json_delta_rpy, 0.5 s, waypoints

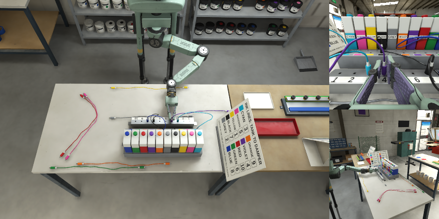R 855 91 68, 99 -2 -11, -2 -100 0, 12. Base. Camera 1596 -20 1434, -51 4 -86, 3 100 3

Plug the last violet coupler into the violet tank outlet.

{"arm": {"position": {"x": -6.3, "y": 0.5, "z": 1.8}, "rotation": {"roll": -0.5, "pitch": 0.3, "yaw": 0.0}, "grip": 0.20}, "base": {"forward": 0.1, "left": 0.0, "turn_left": 0.0}}
